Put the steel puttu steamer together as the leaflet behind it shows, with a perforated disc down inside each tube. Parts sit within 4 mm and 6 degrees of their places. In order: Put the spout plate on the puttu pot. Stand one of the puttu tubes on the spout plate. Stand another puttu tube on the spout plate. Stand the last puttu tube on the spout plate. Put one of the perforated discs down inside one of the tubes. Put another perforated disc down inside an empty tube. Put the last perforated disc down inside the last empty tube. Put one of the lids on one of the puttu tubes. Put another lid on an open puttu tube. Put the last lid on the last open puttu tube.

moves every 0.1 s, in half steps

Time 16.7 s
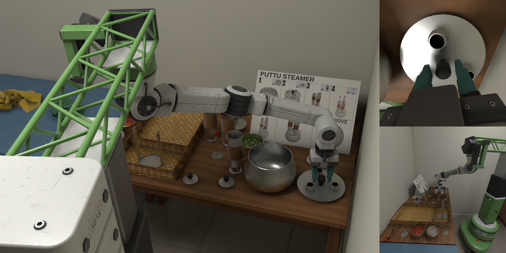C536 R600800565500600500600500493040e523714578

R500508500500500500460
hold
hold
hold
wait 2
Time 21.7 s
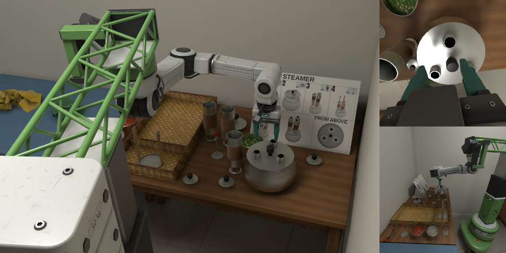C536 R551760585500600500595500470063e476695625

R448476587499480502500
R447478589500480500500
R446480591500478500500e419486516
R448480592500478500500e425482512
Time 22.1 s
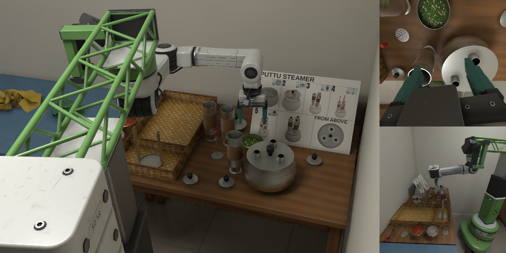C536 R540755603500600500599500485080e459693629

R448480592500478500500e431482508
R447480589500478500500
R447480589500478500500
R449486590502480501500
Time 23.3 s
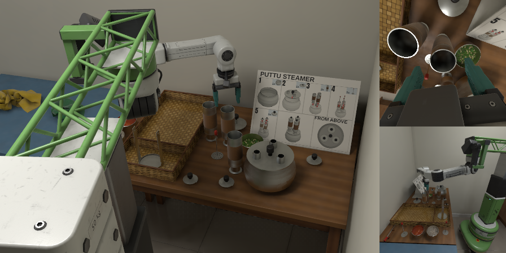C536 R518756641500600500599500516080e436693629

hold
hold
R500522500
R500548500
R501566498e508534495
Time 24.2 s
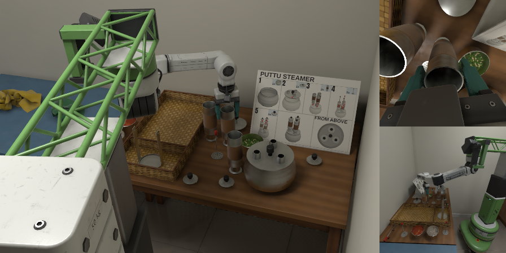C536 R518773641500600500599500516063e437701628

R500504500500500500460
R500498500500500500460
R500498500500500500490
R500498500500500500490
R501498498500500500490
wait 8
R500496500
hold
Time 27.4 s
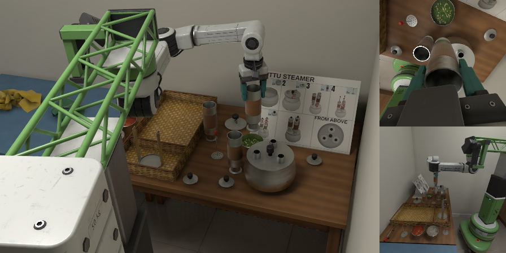C536 R541727604500600500599500516059e463678630

R558478402e587478479
R558480404e590472472
R559484405
R559494407
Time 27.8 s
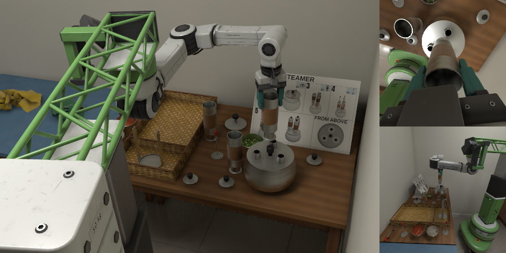C536 R555723581500600500599500516059e482674624

R551510417
R541530432
R526536460
R511532483
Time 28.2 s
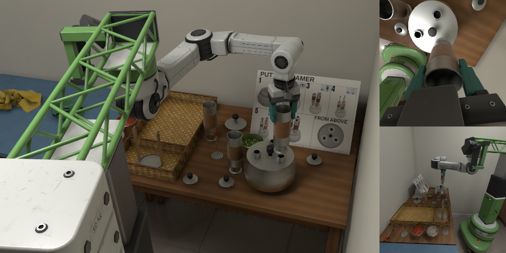C536 R562729569500600500599500516059e495677617

R501518496
hold
hold
hold
R497510501
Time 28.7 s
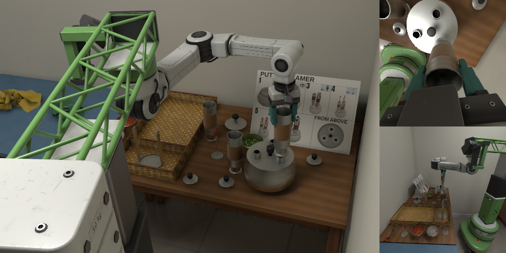C536 R562731569500600500599500516059e496678617

R497520501
R499526502
R499524502
R499526502
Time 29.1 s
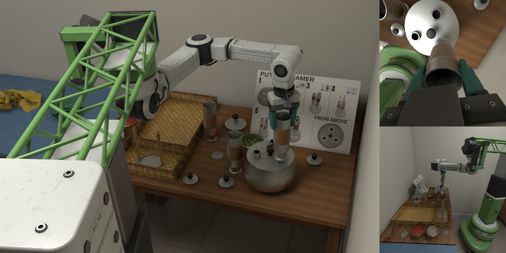C536 R562736569500600500599500516059e495682618

R500528500
R500524500
R500518500
hold
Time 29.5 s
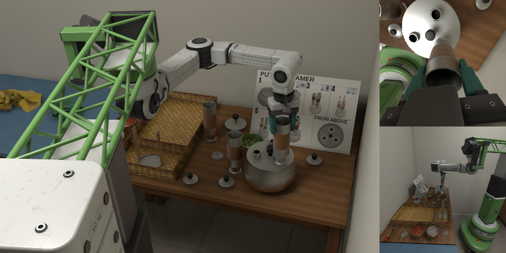C536 R562741569500600499599500516059e495685618

R500502500502500501500
hold
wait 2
R498500499500500500512
R498498499
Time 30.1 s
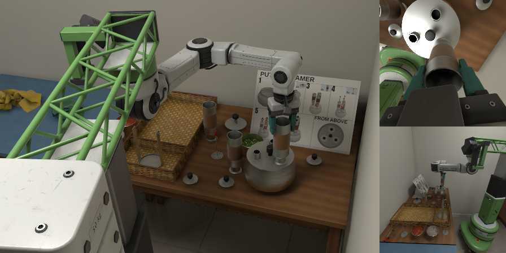C536 R562741569500600500599500516059e495685618

R500496500
R500494500
R501486498
R501472498e499478502
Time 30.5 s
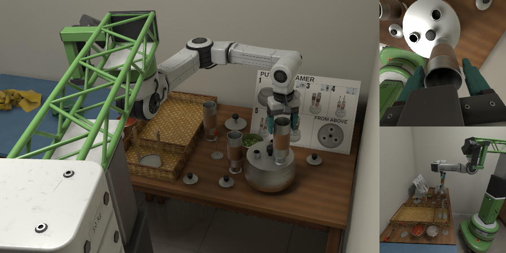C536 R562740569500600500599500516071e495684618

R500448500
R497428503500500500509
R481432512
R460450526
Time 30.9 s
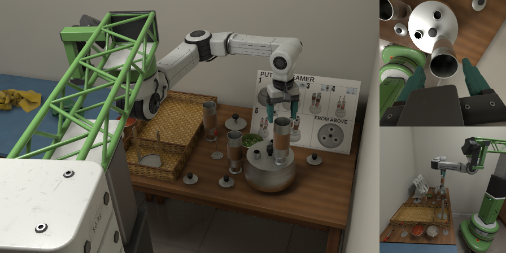C536 R560728570500600500599500516071e494677618

R437480543e434486533
R420506553
R412524559
R412534559
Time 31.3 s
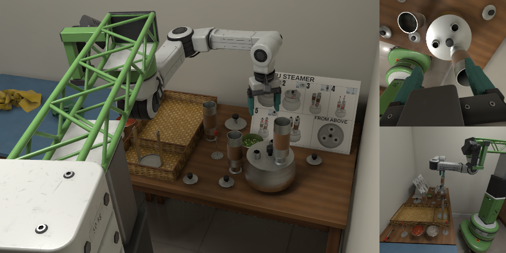C536 R545727581500600500599500516080e476678626

R415542556e396524525
R420552553
R429564548
R440576541
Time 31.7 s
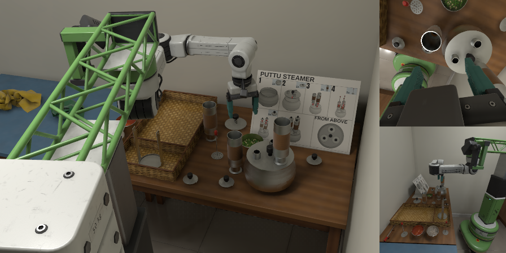C536 R528738592500600500599500516080e455685630

R458580527
R475576516502500501500e467538496
R489558507e484528496
R497538503e494516498
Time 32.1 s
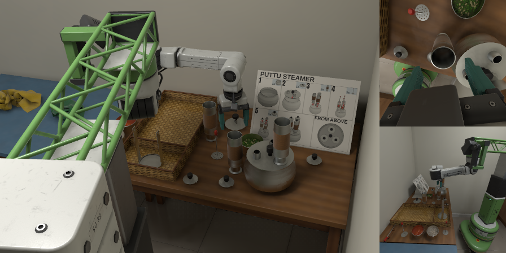C536 R522754596500600500599500516080e446693630

R500520500
hold
hold
hold
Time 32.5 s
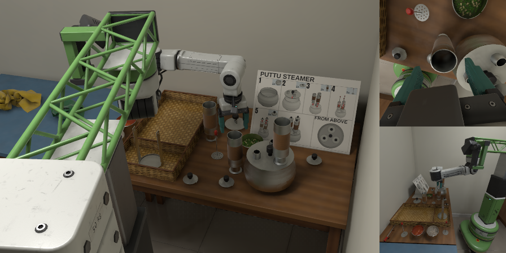C536 R522756596500600500599500516080e446694630

R500522500
R502546501
R503564499
R503566499500500500460
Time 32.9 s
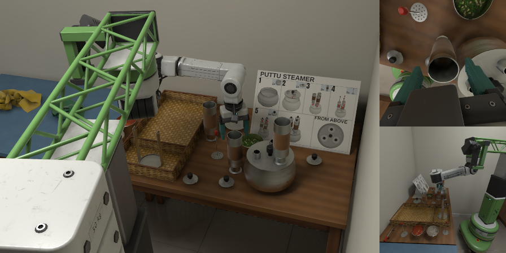C536 R522765596500600500599500516080e446700629

R501554498500500500460e500526494
R500536500500500500460
R500516500
R501506498500500500460
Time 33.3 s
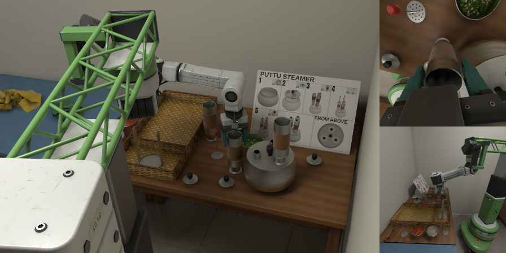C536 R522773596500600500599500516064e447704628

R501500498500500500460
R500498500500500500460
R500498500500500500490
R500498500500500500490
R500498500500500500490
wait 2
R498478499
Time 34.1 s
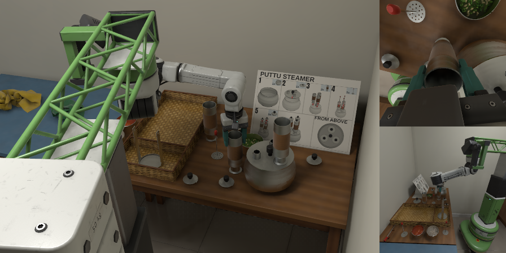C536 R522773596500600500599500516059e447704628

R499452497
R501426498e500458511
R502408501e504444512
R503398499e507442511
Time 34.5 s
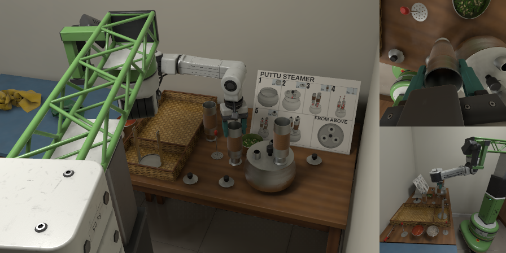C536 R522759596500600500599500516059e447696629

R504396495e510446508
R508398490e517442506
R515400484e524444505
R524406475e538446501
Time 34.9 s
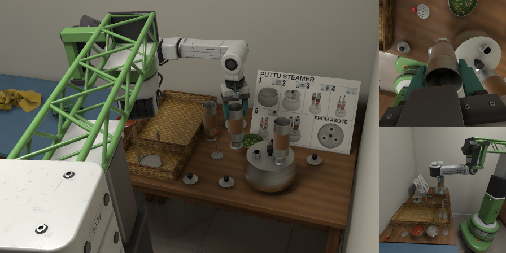C536 R523740595500600500599500516059e450684631

R535416464
R549444450
R559474441
R557502440
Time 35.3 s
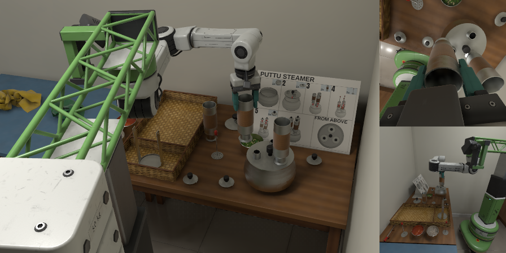C536 R532726586499600500599501516059e465677629

R549520450
R531526469e538508491
R515524484
R504514495
